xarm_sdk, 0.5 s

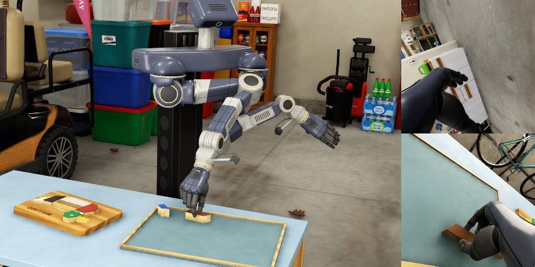R 376 -296 38, 0 0 -100, 39 -92 0, 8, tips 15 30 124, 16 64 125, 7 43 72, -10 40 63, -21 39 57. L 307 410 165, -18 84 -50, -96 -3 29, 96, tips 15 12 123, 21 -106 124, 4 -106 125, -13 -107 122, -28 -104 102. Base. Camera 1587 -1288 706, -75 61 -25, 63 78 3
right.set_servo_cartesian([376.2, -296.5, 37.9, 180.0, 0.0, 22.8])
right.set_gripper_position(74)
right.move_thumb(15.3, 30.0, 123.8)
right.move_index(16.1, 63.6, 124.7)
right.move_middle(6.7, 43.2, 71.8)
right.move_ring(-9.7, 40.1, 63.5)
right.move_little(-21.0, 39.1, 57.4)
left.set_servo_cartesian([307.3, 409.9, 165.2, 149.9, 54.4, -113.2])
left.set_gripper_position(850)
left.move_thumb(15.1, 12.0, 123.1)
left.move_index(21.1, -105.7, 124.2)
left.move_middle(4.0, -106.2, 125.3)
left.move_ring(-12.5, -106.9, 121.5)
left.move_little(-28.1, -104.4, 102.2)
base.move(0.0, 0.0, 0.0)

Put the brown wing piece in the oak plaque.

right.set_servo_cartesian([373.5, -311.2, 69.3, 179.9, 0.1, 17.8])
right.set_gripper_position(0)
right.move_thumb(16.3, 41.0, 120.8)
right.move_index(16.8, 53.1, 121.7)
right.move_middle(6.8, 43.3, 67.0)
right.move_ring(-9.6, 40.2, 58.7)
right.move_little(-20.9, 39.9, 53.7)
left.set_servo_cartesian([307.2, 409.9, 165.3, 149.9, 54.4, -113.2])
base.move(-0.1, 0.0, 0.0)
